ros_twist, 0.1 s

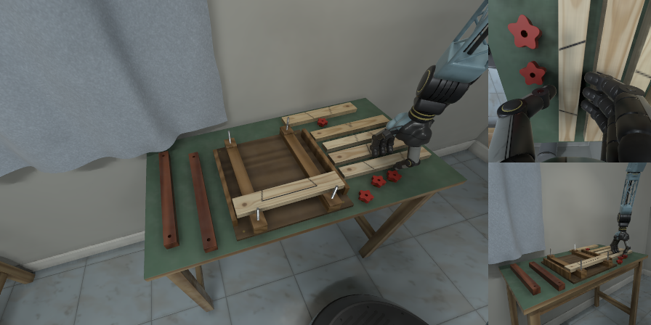R 496 -352 803, 3 -1 -100, 94 -33 3, 49, tips 0 -37 176, 30 35 178, 0 35 178, -30 36 178. Base. Camera 330 337 1385, 58 -34 -74, -56 -83 -5

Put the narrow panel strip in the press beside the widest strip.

twist: {linear: {x: -0.002, y: 0.004, z: -0.026}, angular: {x: 0.00, y: 0.00, z: 0.00}}
gripper: {position: 0.049}
thumb: {thumb_x: 0.000, thumb_y: 0.000, thumb_z: 0.000}
index: {index_x: 0.000, index_y: 0.000, index_z: 0.000}
middle: {middle_x: 0.000, middle_y: 0.000, middle_z: 0.000}
ring: {ring_x: 0.000, ring_y: 0.000, ring_z: 0.000}
cmd_vel: {linear: {x: 0.000, y: 0.000}, angular: {z: 0.00}}
